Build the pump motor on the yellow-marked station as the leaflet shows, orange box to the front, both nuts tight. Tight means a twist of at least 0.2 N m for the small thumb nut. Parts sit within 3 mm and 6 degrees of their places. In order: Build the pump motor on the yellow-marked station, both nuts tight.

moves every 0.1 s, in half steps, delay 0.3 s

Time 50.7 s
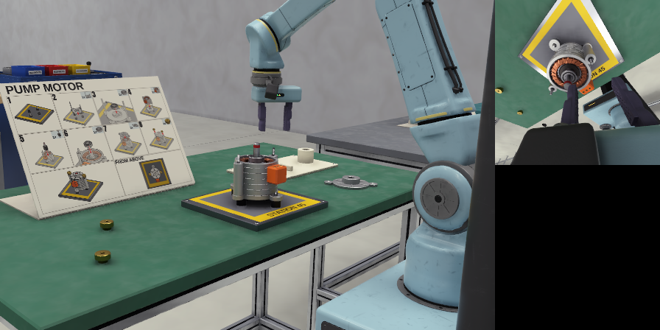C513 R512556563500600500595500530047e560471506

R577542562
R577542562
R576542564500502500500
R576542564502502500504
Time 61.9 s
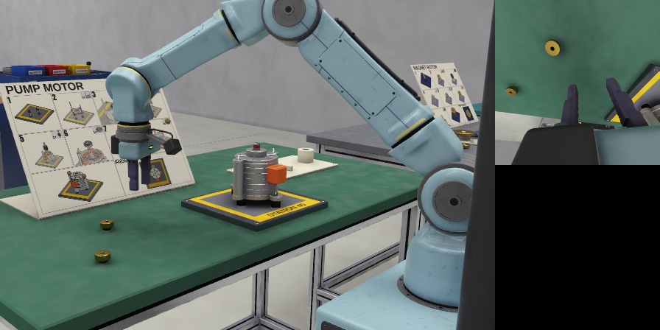C513 R446579519500600500530500595040e517496505

R487518495
hold
R500500500
hold
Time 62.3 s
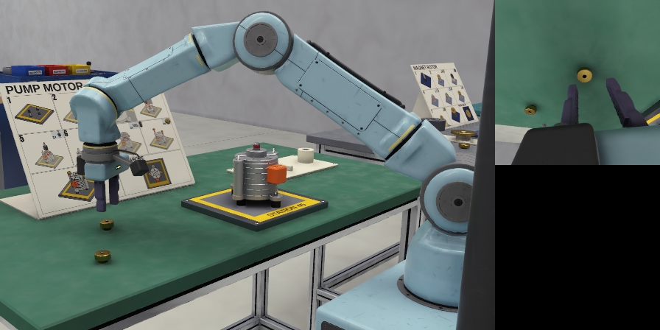C513 R431588511501600500527500596039e507507502

hold
hold
R502518498
R504534499498500500497
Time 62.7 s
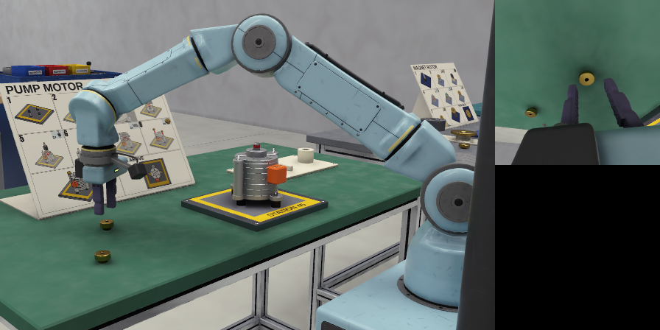C513 R431589511500600500527500596037e506508502

R504538499
R503530503500500500495
R502516502
R502506502
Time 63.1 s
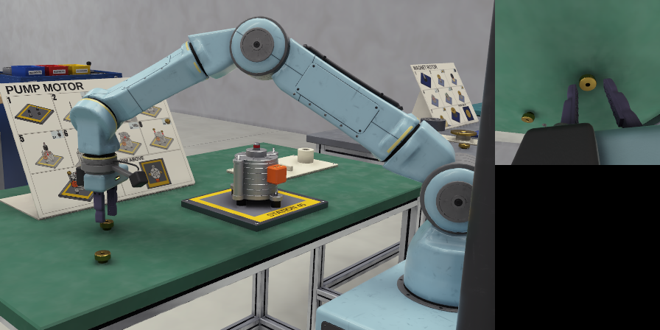C513 R431593511500600499527501596034e506509502

hold
R500500500500500500469
hold
hold
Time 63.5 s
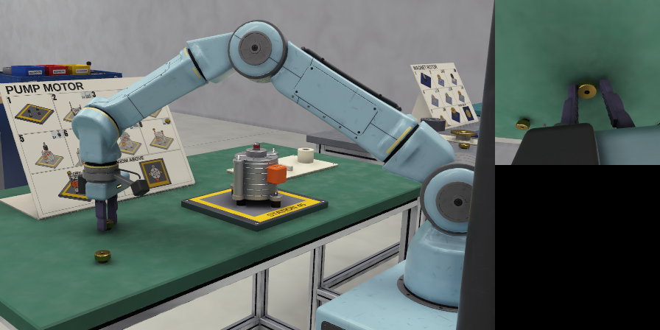C513 R432596512500600499527501596031e505510503

hold
hold
hold
hold
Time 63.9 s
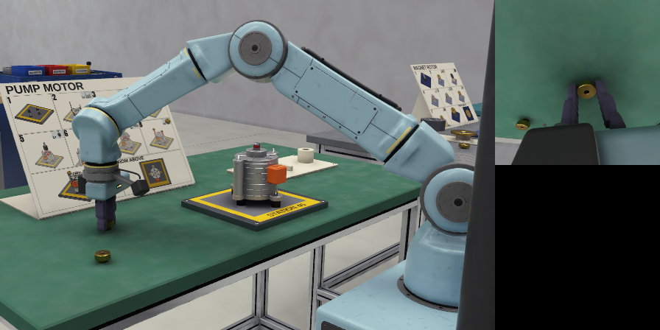C513 R432596512500600499527501596024e505510503

hold
R509486504500496500500
R524472511500488500500
R546460522500476500500
R565458533500466498500
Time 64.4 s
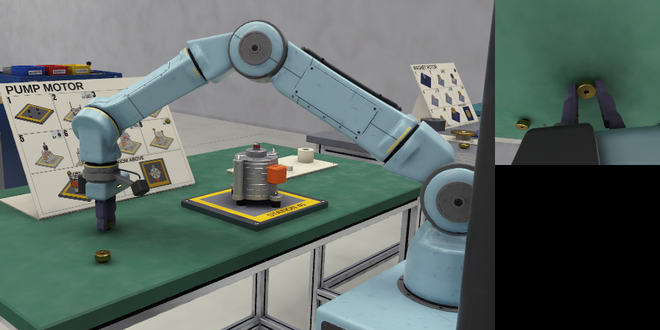C513 R432596512500600499527501596024e505510503

R575456539500460500500
R580458538500456500500
R582458538500456500500
R582458538500456498500
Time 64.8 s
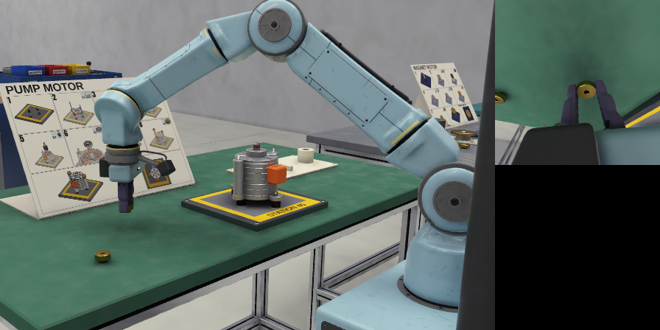C513 R441589516500600500511500599024e513501507

R583458541500456500500
R581458540500456500500
R580458538500458500500
R582458538500456498500
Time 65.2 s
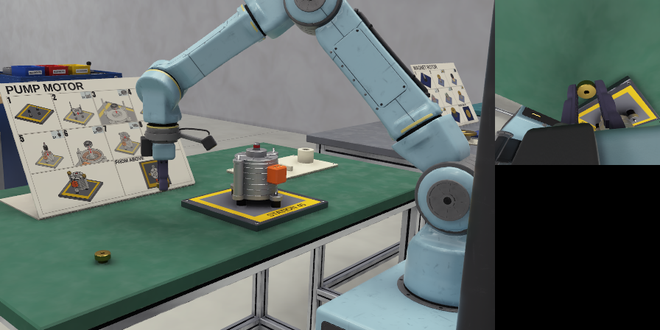C513 R461578526500600500472500596024e529489512

R582458538500456498500
R581458540498456500500
R578462538498458500500
R572470534500462500500
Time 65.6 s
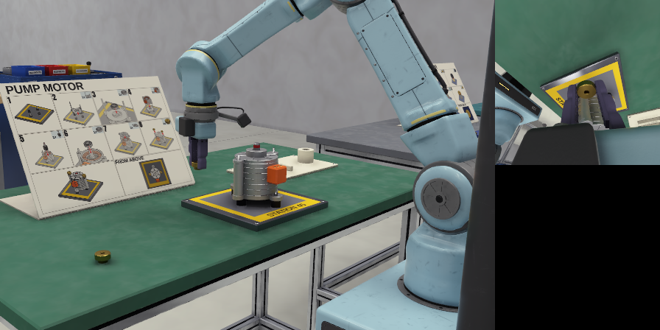C513 R479569535500600500442500582024e546479514

R554486526500472500500
R533500517500482500500
R514504509
R504500501500498500500
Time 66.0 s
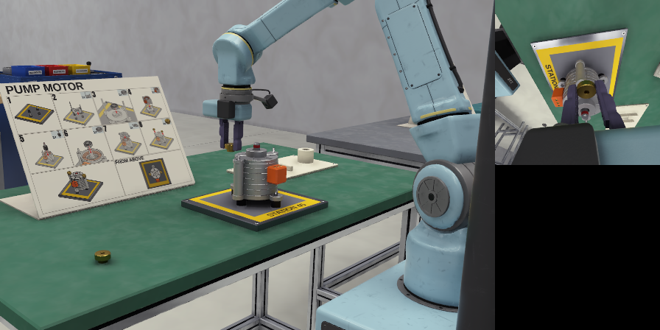C513 R496562542500600500421500561024e560473512

R500500500
hold
hold
hold
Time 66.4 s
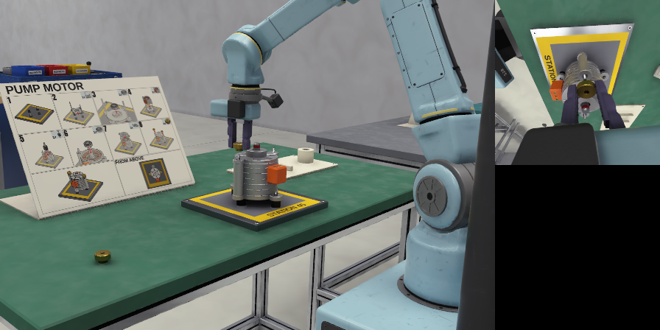C513 R499562544500600499417500556024e563472512

R500502500
R500508500
R500510500500498498500
R500510500
R500512498
R500512500
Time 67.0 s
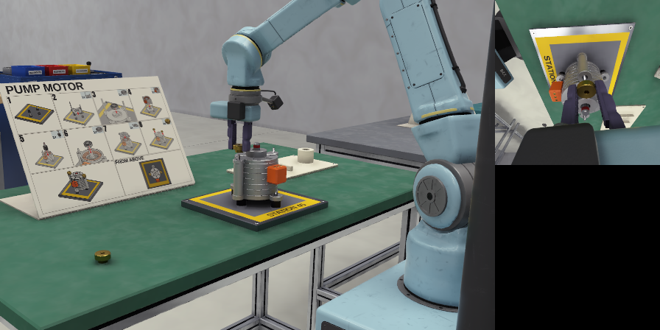C513 R499563544500600499417500556024e563472513

R500512502
hold
hold
R500502500500526500500
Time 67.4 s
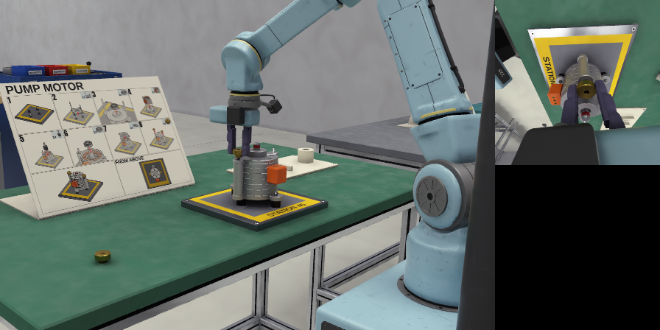C513 R498566544501600499417501555024e562473513

R497502497500554500500
R495502495500578500500
R493502494500594500500
R491502496500602500500
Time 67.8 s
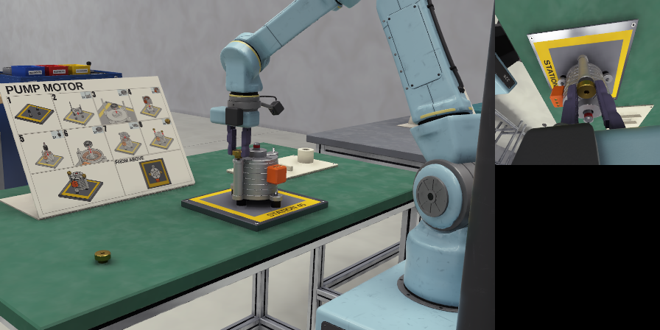C513 R498566543501600499425501566024e561473513

R490502498500604500500e486500491
R490502500500606500500
R489502502500608500500
R489502504500608500500
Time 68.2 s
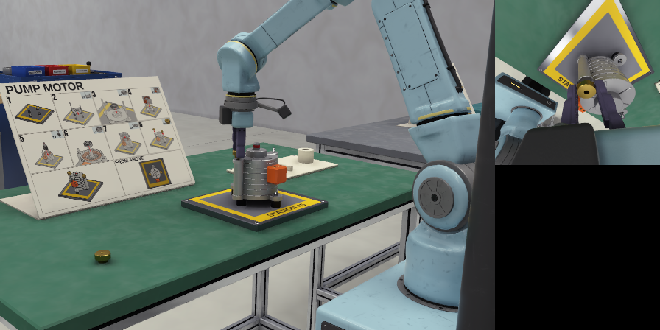C513 R497566543500600499476501597024e558473510

R491502504500608500500
R492502507500608500500
R492502508500608500500
R494502509500608500500
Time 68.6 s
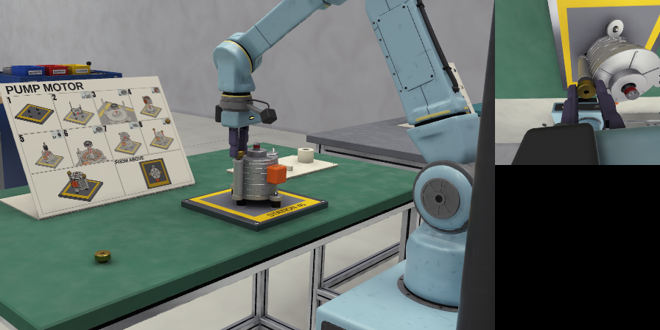C513 R494566543500600499562500578024e555473507

R496500509500610500500
R498500510500608500500
R500500510500608500500
R502500511500606500500
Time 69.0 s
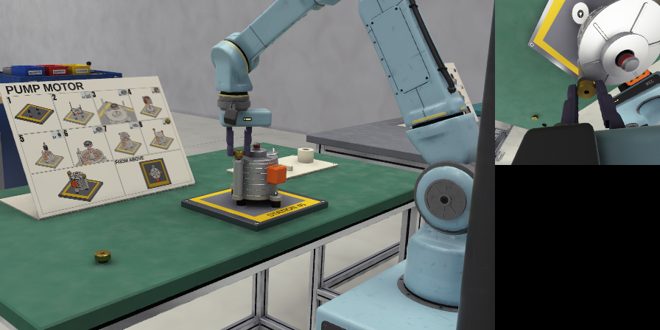C513 R493566545500600500600500508024e550473505

R504500509500608500500
R505500507500606500500
R507500508500606500500
R507500506500608502500
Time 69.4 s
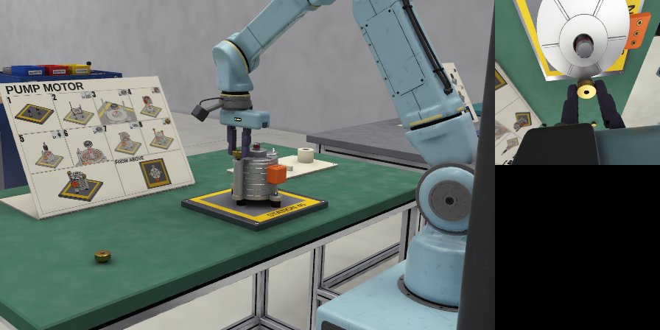C513 R494566548501600500573499432024e547474502

R507500504500608502500
R508500502500610500500e493500484
R508500500500606500500
R506500499502590500500
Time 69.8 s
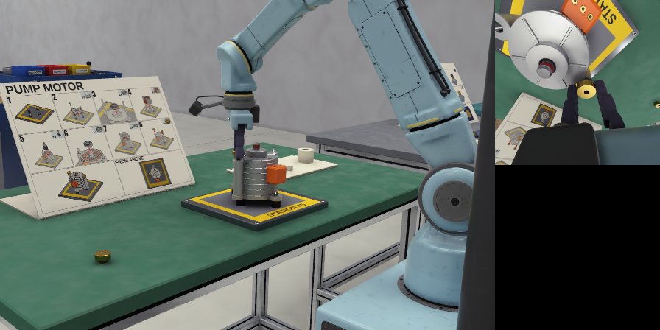C513 R496566549501600499500499400024e544474498

R504500499502570500500
R502500500502544502500
hold
hold
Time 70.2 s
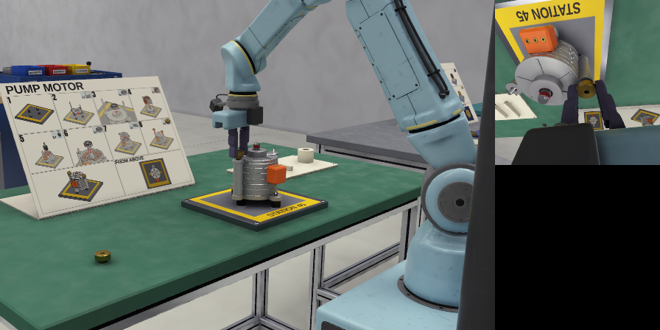C513 R498566548501600499439500421024e543474494

R500500500500500500500
hold
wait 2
R500500502500500500510
R500500502500500500509
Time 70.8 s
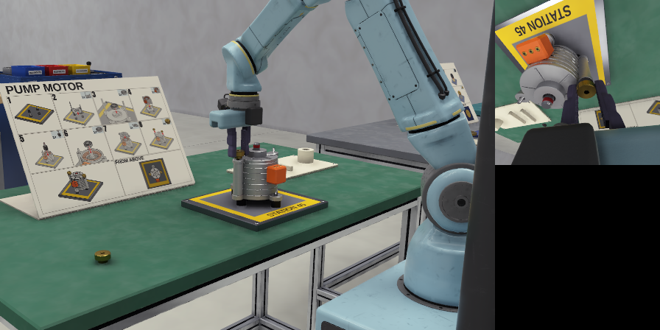C513 R498566547501600499425500434024e542474493

R500500500
hold
hold
R500500502500484500500
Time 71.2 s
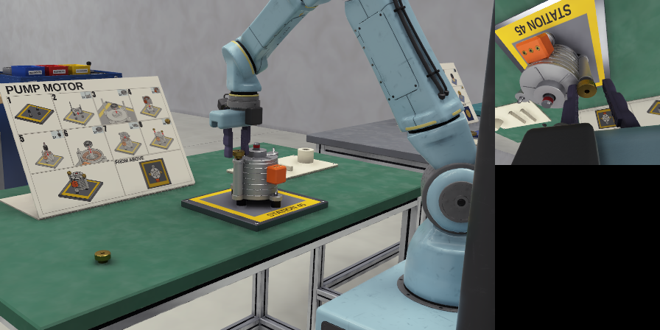C513 R498566548501600499425500434033e542474493

R500498508502458500500
R497498512502428500500
R490500508500404500500
R485500505500394500500
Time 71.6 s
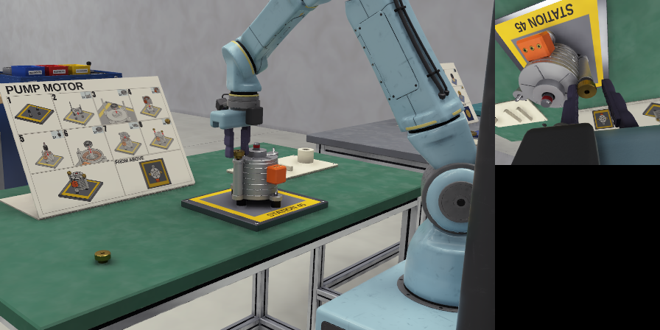C513 R498566548501600499431500427033e542474493

R483500502500390500500
R484500499500390500500
R485500495500390500500
R487500493500390500500
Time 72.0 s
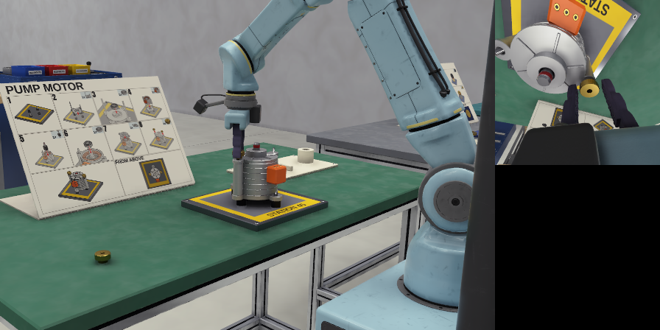C513 R496566550500600500497500400033e544474497

R488500489500390498500
R490500488500388498500
R493500484500388500500
R497500485500392500500
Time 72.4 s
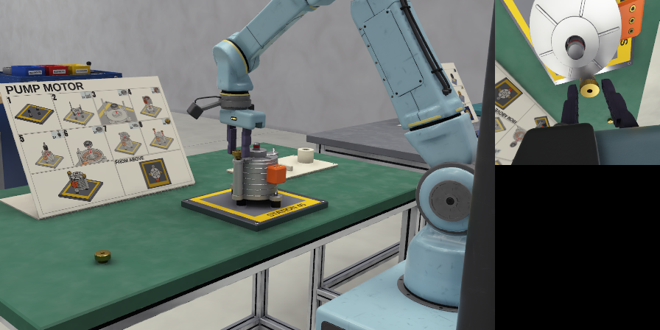C513 R493566548500600499572500431033e546474502

R501500484500388500500
R503500484500390500500
R507500487500394500500
R509500488500390498500
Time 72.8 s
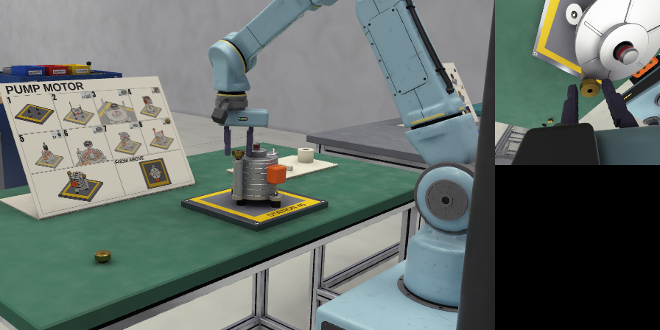C513 R492566545500600499600500510033e549474504

R510500490500394500500
R512500492500396500500
R515500495500396500500
R515500497500396500500
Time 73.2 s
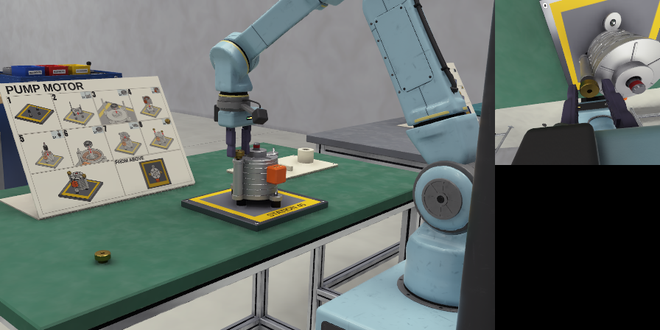C513 R493566542501600499560500580033e553473506

R516500501500396500500
R515500505500396500500e524500522
R513500507500396500500
R512500511500394500500
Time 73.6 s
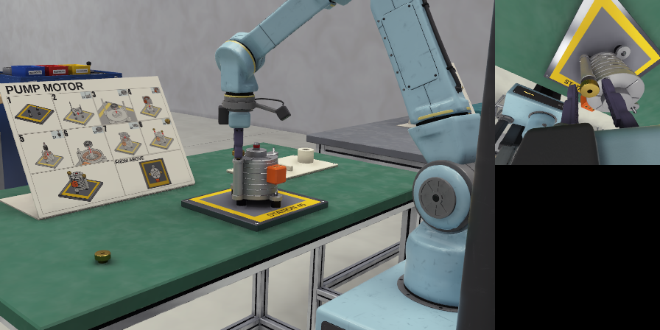C513 R496566541501600500485501599033e557472509

R510500510500394500500
R507500514498394500500
R505500515498398500500
R499500512500414500500
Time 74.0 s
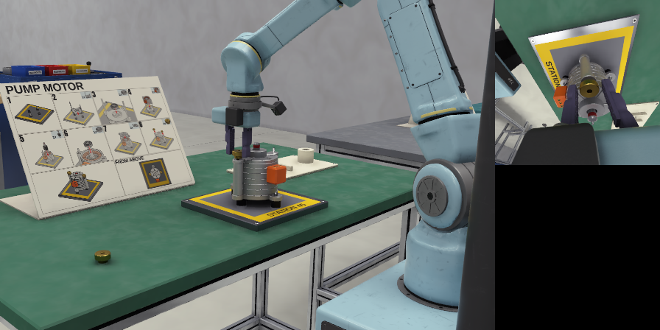C513 R499566543501600500418501558033e562473513

R496500507500436502497
R495502505500464500500
R495502503500488500487
hold
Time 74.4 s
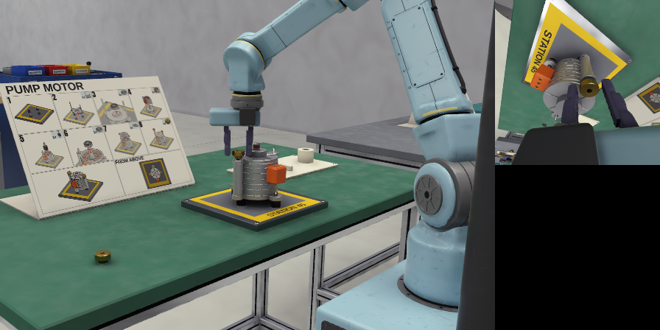C513 R500566546501600500400501491033e565474518

hold
hold
R500498498500502500492
hold
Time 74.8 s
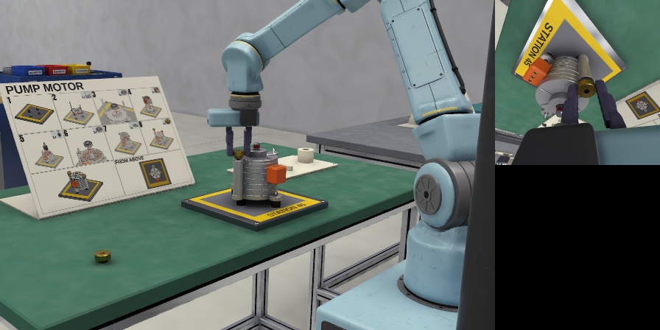C513 R499566546500600500402500480025e565475520

R500498498500504500500
R501498496500526500500
R502498492500554500500
R500498490500580500500
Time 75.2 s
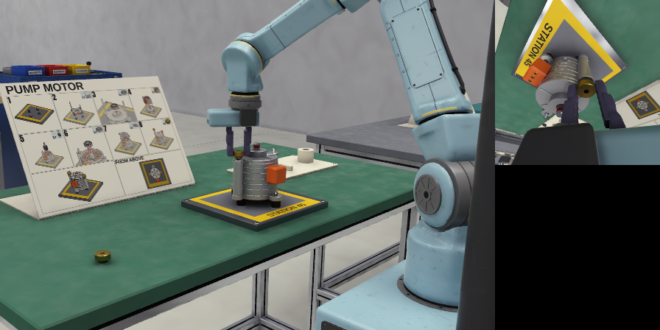C513 R499566546501600500402500481024e565475520

R498498489500594500500
R496498489500602500500
R494498489500606500500
R492498490500606500500
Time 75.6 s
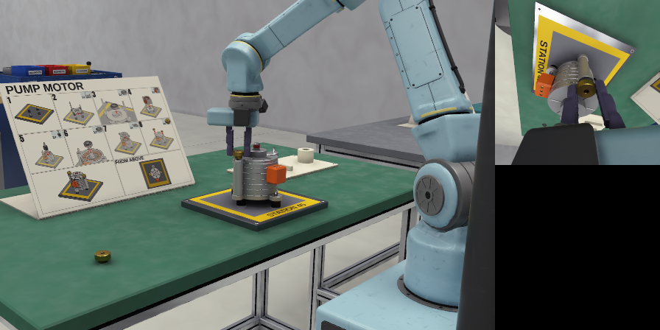C513 R499566545501600500404501527024e564474517

R489498494500604500500
R489498495500602500500
R486498497500604500500
R486498499500606500500
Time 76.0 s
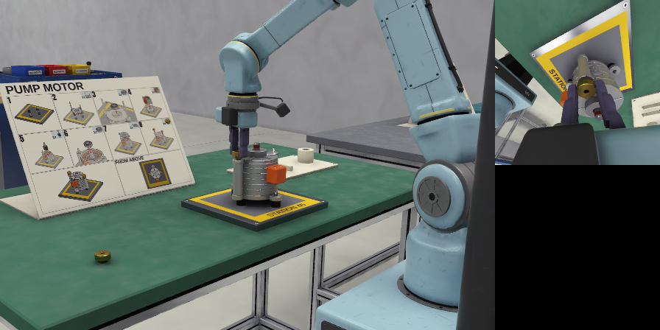C513 R498566543501600499444501583024e560473512

R487498503500606500500
R487498505500606500500
R488498508500606500500
R490498508500606500500
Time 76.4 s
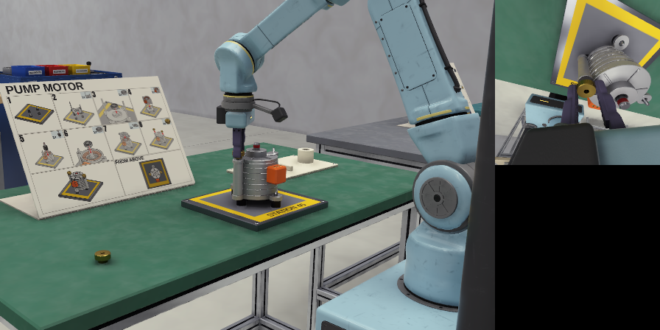C513 R495566543501600499530501595024e556473508

R492498510500610500500
R495498513500610500500
R497498514500608500500
R499498512500610500500
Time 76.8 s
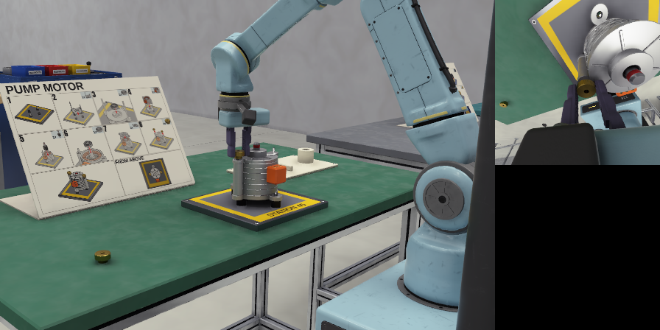C513 R493566544501600499590500543024e552473506

R503498513500610500500e492502492
R506498511500610500500
R508498510500612500500
R508498508500608500500
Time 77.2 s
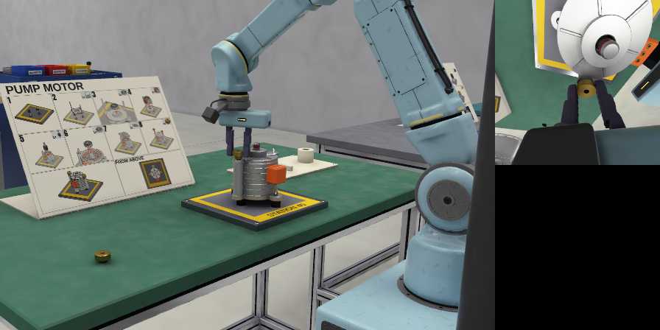C513 R493566546500600499593499463024e548474503

R511498506500608500500
R512498503500610500500
R512498501500610500500
R513498497500610500500
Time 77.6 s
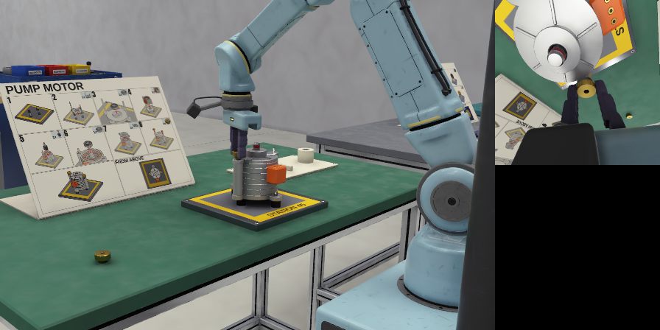C513 R495566548500600499534499406024e546474500

R511498496500600500500
R510498494500582500500
R507498495500560500500
R505498497500528500500
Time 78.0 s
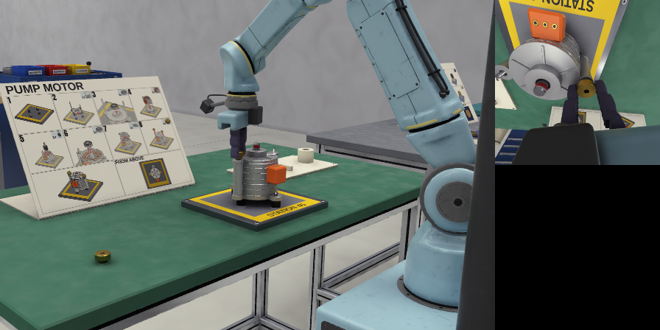C513 R497566548500600500453500412024e543474495

R502498498
R502498498500500500500
hold
hold
